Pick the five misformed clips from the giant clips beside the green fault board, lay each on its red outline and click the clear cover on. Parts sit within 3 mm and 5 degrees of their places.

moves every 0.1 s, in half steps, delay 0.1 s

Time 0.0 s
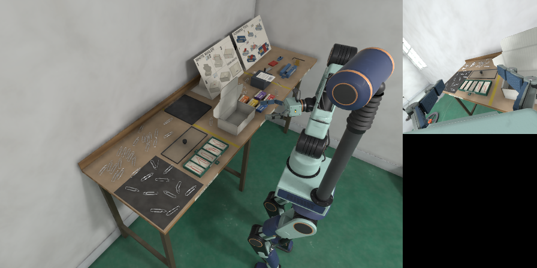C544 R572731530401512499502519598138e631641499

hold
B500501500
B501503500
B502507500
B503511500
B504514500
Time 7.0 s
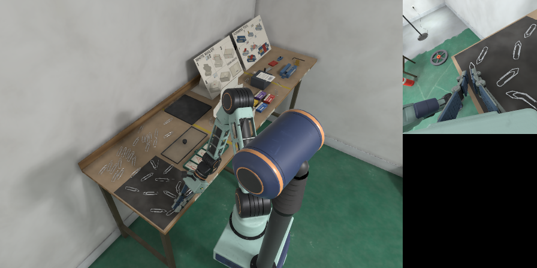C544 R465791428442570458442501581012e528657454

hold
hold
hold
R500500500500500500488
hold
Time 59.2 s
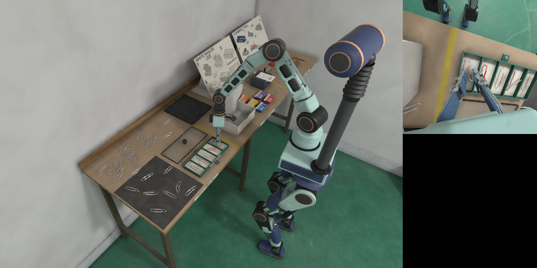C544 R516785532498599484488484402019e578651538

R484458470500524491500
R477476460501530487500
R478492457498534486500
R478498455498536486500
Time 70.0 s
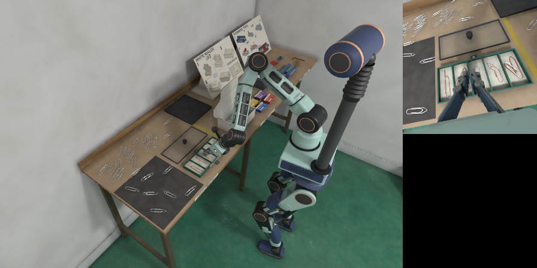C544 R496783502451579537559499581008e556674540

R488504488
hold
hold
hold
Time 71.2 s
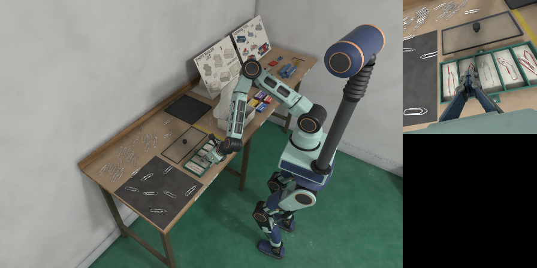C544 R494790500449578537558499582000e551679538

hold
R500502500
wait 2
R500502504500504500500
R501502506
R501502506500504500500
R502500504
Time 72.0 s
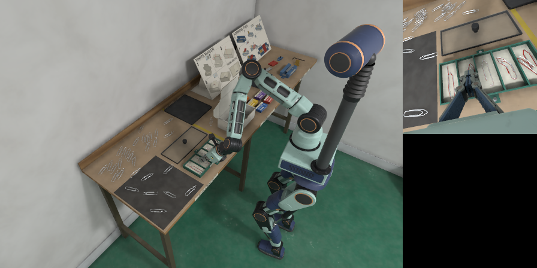C544 R494790500450578538559499581000e551679538

R500490500
R500476500
R500470500e514482507
R500474500
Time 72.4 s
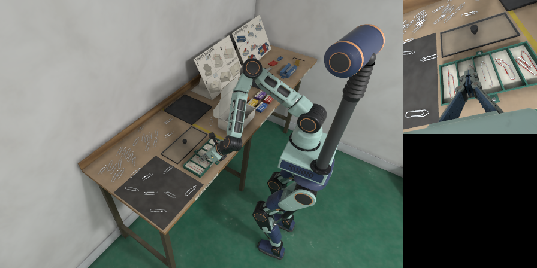C544 R494786500450578538560499580000e553676539

R498484501
R499494498
hold
hold
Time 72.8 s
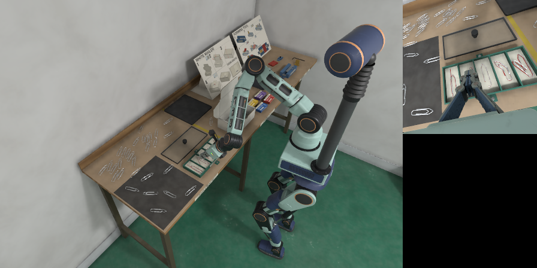C544 R494783500450578538560499580000e554675539

R499480503500500500540
R497458508500498500540
R488450532502498504540
R474456560505500506540
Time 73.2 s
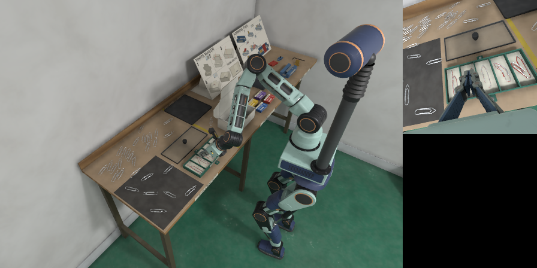C544 R494778502450578538559499581011e559669540

R466478579507500510500e533488533
R465498582507500510500e523506536
R471508568504500509500
R481506546503500507500
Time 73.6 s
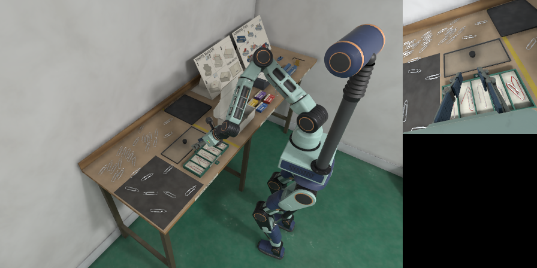C544 R487774519445573541560500580045e565669547

R492502521
R496500506
hold
hold
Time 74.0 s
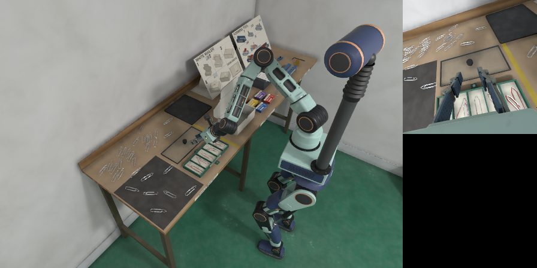C544 R485774523443571542559500580045e566669548

R489514509
R476530520
R462548533
R452552539
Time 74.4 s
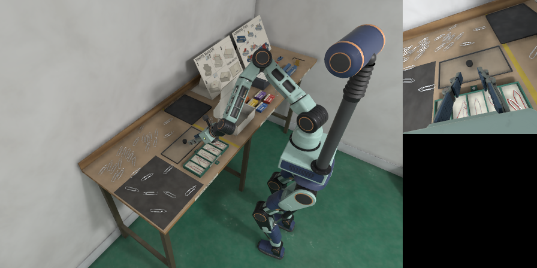C544 R481779526443571542560500580045e563675550

R451544537
R458534532
R470520522
R483510512
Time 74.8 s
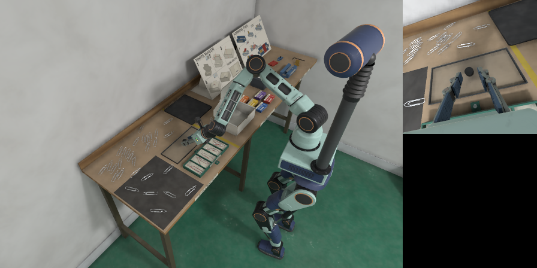C544 R471788534444571542560500580045e559682551

R492502506
R496500502
hold
hold
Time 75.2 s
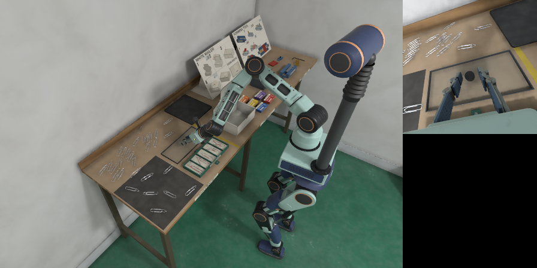C544 R470789535443571542559500580045e559683552

R500500500500500500460
R500500500500500500460
R500500500500500500460
R500500500500500500464
hold
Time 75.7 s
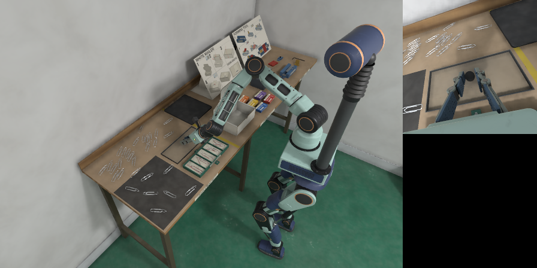C544 R470789535443571542559500581025e559683552

hold
hold
hold
R502482499e508492503
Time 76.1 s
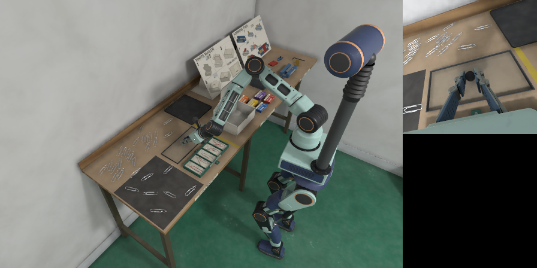C544 R470789535443571542559500581024e559683552

R505464496
R518450487
R535450471
R555464456
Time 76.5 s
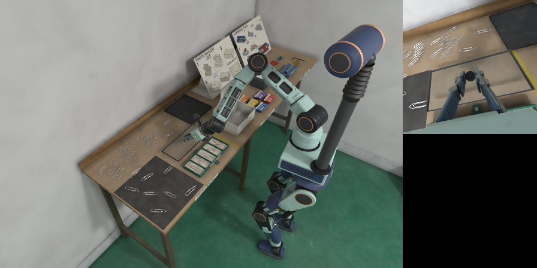C544 R474779531443571541559500581024e563675551

R567484445
R574498440e497484484
R576504439e490494483
R570508442e485500481
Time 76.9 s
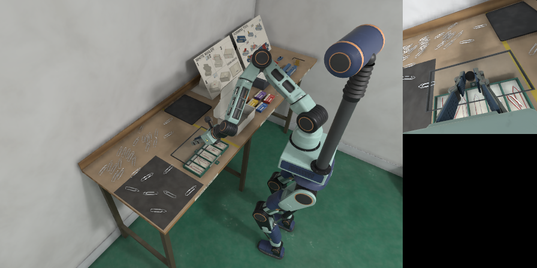C544 R490778519443571542559500581024e563671547

R561510450
R548512461
R532508474
R514504487
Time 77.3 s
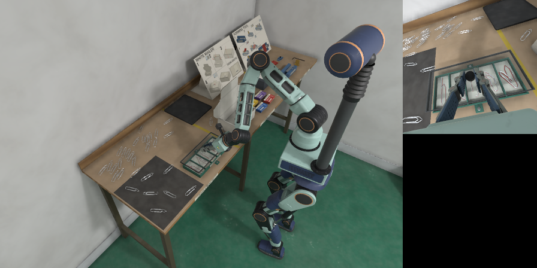C544 R500780510443571542559500580024e560671543

hold
R500500500
hold
R500500500
R497504499501500497500
